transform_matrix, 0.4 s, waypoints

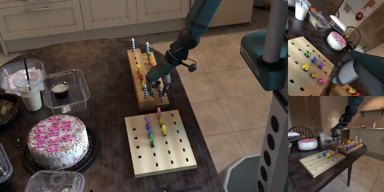R 50 523 142, 0 0 -100, 1 100 0, 9, tips 15 29 125, 15 64 125, 7 44 74. Base. Camera -1011 700 1016, 77 -9 -63, -16 -99 -6
matrix: -1.000 0.007 0.003 0.050 0.007 1.000 -0.003 0.523 -0.003 -0.003 -1.000 0.142; gripper: 0.009; thumb: 0.015 0.029 0.125; index: 0.015 0.064 0.125; middle: 0.007 0.044 0.074
base: 0.000 0.000 0.000

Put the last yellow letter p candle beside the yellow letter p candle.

matrix: -1.000 0.008 0.002 0.051 0.008 1.000 -0.002 0.523 -0.002 -0.002 -1.000 0.142; gripper: 0.010; thumb: 0.015 0.030 0.125
base: -0.085 0.000 -0.001
